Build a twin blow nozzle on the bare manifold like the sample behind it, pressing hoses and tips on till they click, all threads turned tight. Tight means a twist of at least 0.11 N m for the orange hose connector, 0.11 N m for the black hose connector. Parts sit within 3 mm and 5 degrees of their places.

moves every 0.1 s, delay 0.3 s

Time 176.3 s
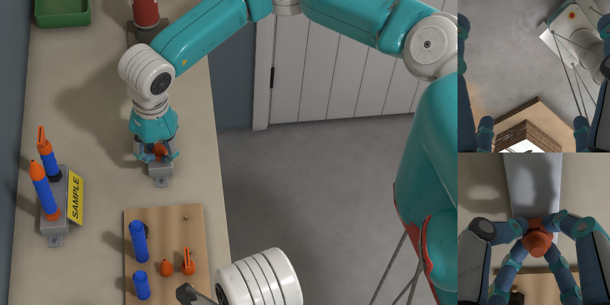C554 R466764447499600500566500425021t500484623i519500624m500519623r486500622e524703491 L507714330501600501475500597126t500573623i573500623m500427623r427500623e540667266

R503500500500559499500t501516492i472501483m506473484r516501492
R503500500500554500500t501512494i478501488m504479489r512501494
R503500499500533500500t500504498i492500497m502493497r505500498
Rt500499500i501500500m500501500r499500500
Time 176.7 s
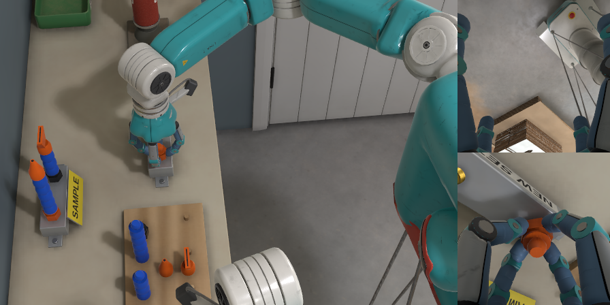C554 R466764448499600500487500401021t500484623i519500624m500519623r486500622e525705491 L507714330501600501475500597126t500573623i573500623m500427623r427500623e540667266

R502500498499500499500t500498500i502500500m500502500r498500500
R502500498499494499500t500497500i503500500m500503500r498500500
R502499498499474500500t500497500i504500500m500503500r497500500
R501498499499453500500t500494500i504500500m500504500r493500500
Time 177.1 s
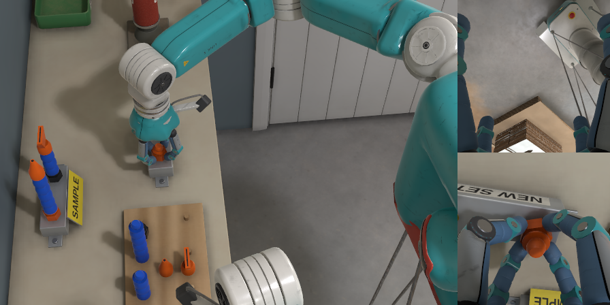C554 R467764448500600501450500413025t500482623i520500624m500521624r484500623e525706491 L507714330501600501475500597126t500573623i573500623m500427623r427500623e540667266

R501497500500443500500m500502500r493500500
R501496500500440500500t500497500r494500500
R501496499500440500500i500500499r498500500
R500496500499441500500
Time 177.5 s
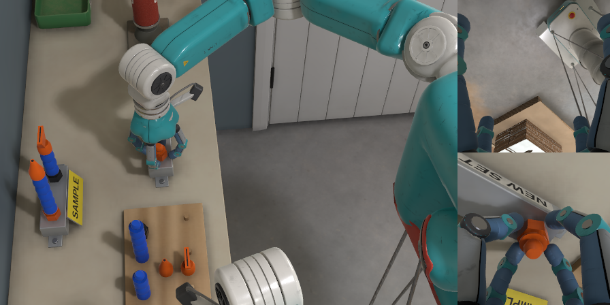C554 R467764447500600500495500400033t500477623i524500624m500524624r478500623e525705491 L507714330501600501475500597126t500573623i573500623m500427623r427500623e540667266

R501498501499441500500r501500500
R501498501500441500500
R501498500500441500500
R501499500500440500500
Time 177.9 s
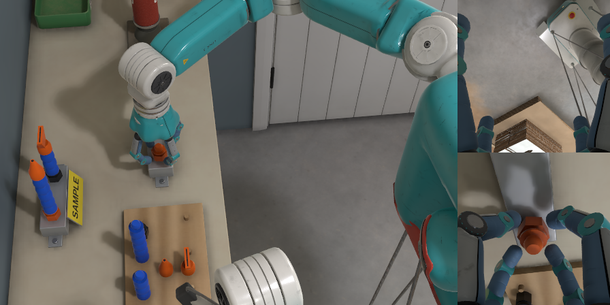C554 R467763447500600500566500425035t500475623i524500623m500524624r475500623e524703491 L507714330501600501475500597126t500573623i573500623m500427623r427500623e540667266

R501499500500440500500
R501499500499440500500
R500498500499441500500
R500498500500441500500
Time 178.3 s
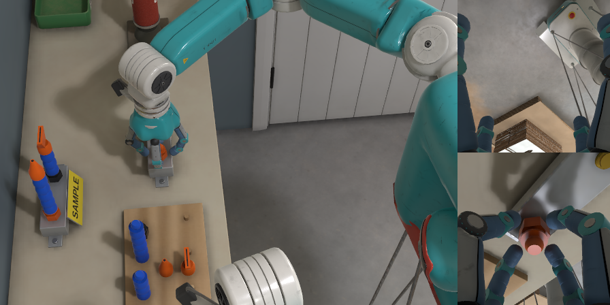C554 R467763447500600500599500515035t500475623i524500623m500524624r475500623e524701491 L507714330501600501475500597126t500573623i573500623m500427623r427500623e540667266

R501498500500441500500
R501499501500440500500
R501499501499440500500
R501499500499441500500
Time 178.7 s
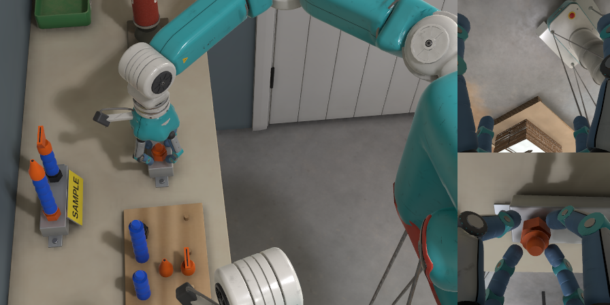C554 R467763447500600500552500585035t500475623i524500623m500524624r476500623e523700491 L507714330501600501475500597126t500573623i573500623m500427623r427500623e540667266

R501498500500440500500
R501498500500440500500t500505499i496500500m500495499r504500500
R500498500500440500500t500506499m500494499r505500500
R501499500500445500500t500505500i495500500m500494500
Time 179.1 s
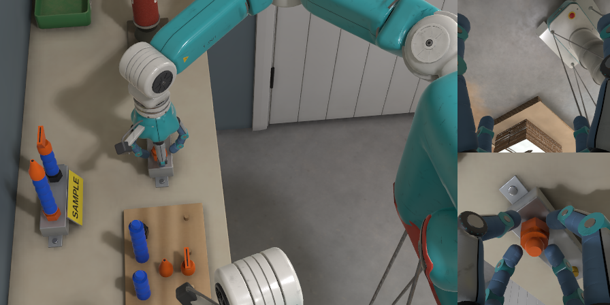C554 R467763447500600500467500594035t500475623i524500623m500524624r476500623e523698492 L507714330501600501475500597126t500573623i573500623m500427623r427500623e540667266

R501499500500466500500t500504500i495500500m500495500r505500500
R501499500500487500500t500504500i495500500m500495500r499500500
Rt500505500i495500500m500500499r499500500
Rt500503499i495500498m500494498r506500498
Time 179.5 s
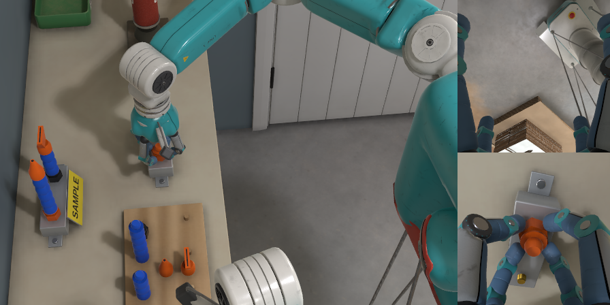C554 R467763447500600500409500541025t500481623i520500623m500520623r479500623e523697491 L507714330501600501475500597126t500573623i573500623m500427623r427500623e540667266

R500499500500504500500t500508496i488500494m500485493r515500494
R500499500500524500500t500511493i483500490m500479489r519500491
R500499500500546500500m500481490r517500492
R500498500500557500500t500511494
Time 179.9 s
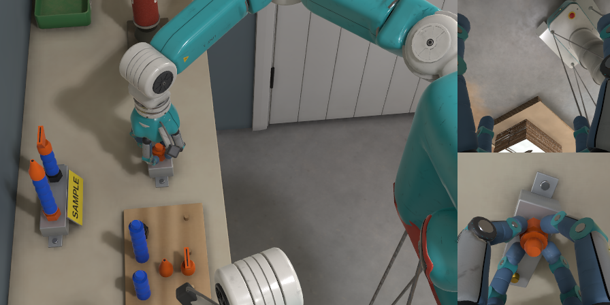C554 R467763447500600500407500537022t500483624i517500623m500519623r481500623e523697492 L507714330501600501475500597126t500573623i573500623m500427623r427500623e540667266

R500498500500558500500
R500498500500558501500t500512494i483500491m500481490r518500491
R500498501500558501500
R500498501500559500500i482500490m500480489
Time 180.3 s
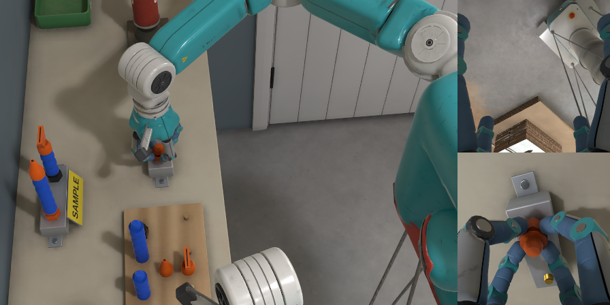C554 R467763447500600500450500586020t500483622i517500623m500518623r482500623e523698491 L507714330501600501475500597126t500573623i573500623m500427623r427500623e540667266

R501498501500559500500r519500490
R501498501501559500500t500513493m500479489
R501498501501559500500i481500489m500479488
R501498501500559500500m500478488r520500489
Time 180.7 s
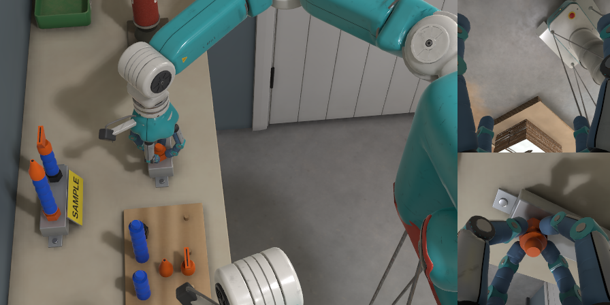C554 R467763447500600500533500594020t500484622i516500622m500517623r482500623e523699491 L507714330501600501475500597126t500573623i573500623m500427623r427500623e540667266

R502498501500559501500t500514493i480500489
R502498501501559501500i480500488r521500488
R502498501501558500500t500514492i479500488m501477487
R502498500500558500500t500516491i478500487m501476486r522500487
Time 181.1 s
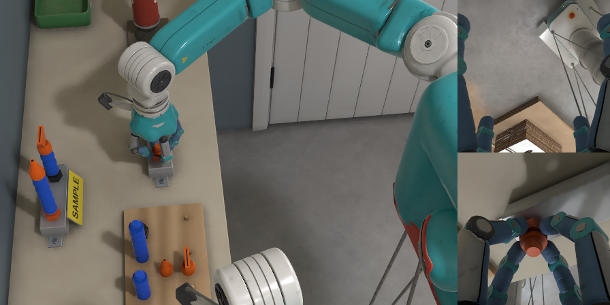C554 R467763447500600499594500535020t500484622i516500622m500517623r482500623e524701491 L507714330501600501475500597126t500573623i573500623m500427623r427500623e540667266

R502498500500559500500m501476486
R502498500500559500500m501476486r522500488
R502498500500559500500
R502498500501559500500
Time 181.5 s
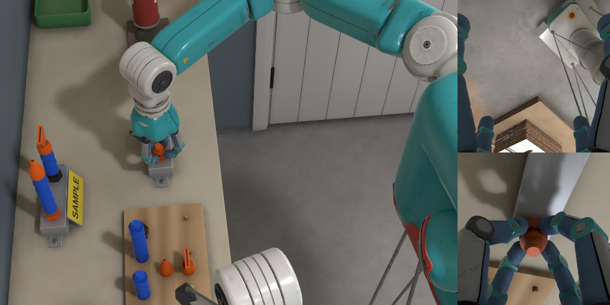C554 R467764447500600500592500462020t500484622i516500622m500517623r482500622e525702492 L507714330501600501475500597126t500573623i573500623m500427623r427500623e540667266

R502498499501559500500e500500500
R502498499500558500500
R502498499500555500500t500512494i483500491m501482491r517500492
R502498499500534500500t500504498i494500497m500493497r506500497
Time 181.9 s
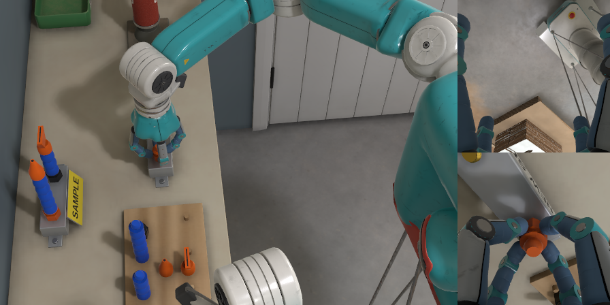C554 R467764447500600500519500402020t500484622i516500622m500517623r482500622e525704491 L507714330501600501475500597126t500573623i573500623m500427623r427500623e540667266

Rt500499500i501500500m500501500r499500500
R501498500500500500500t500498500i502500500m500502500r498500500
R501499500500494500500t500497500i503500500m500503500r498500500
R501499500500474500500t500496500i504500500m500504500r497500500
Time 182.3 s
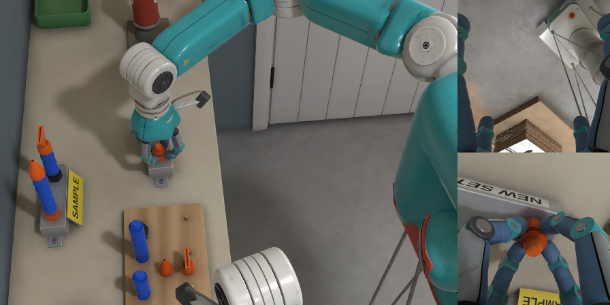C554 R467764447500600500458500409021t500483623i517500623m500518623r481500623e525704491 L507714330501600501475500597126t500573623i573500623m500427623r427500623e540667266

R501498500500453500500
R500498500500444500500i503500500
R500498500499442500500t500498500i503500500m500502500
R500499501499441500500r499500500
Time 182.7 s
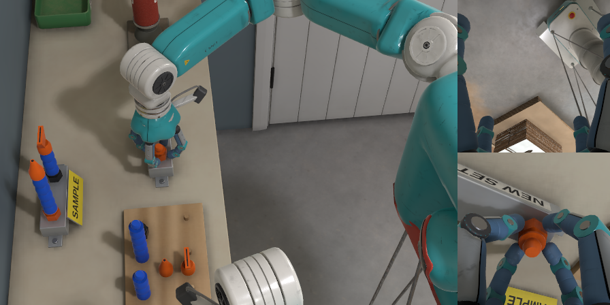C554 R467764447500600500483500401029t500479623i521500623m500522623r478500623e525704491 L507714330501600501475500597126t500573623i573500623m500427623r427500623e540667266

R500499501500441500500
R501498500500442500500
R501498500500441500500
R501499500500442500500
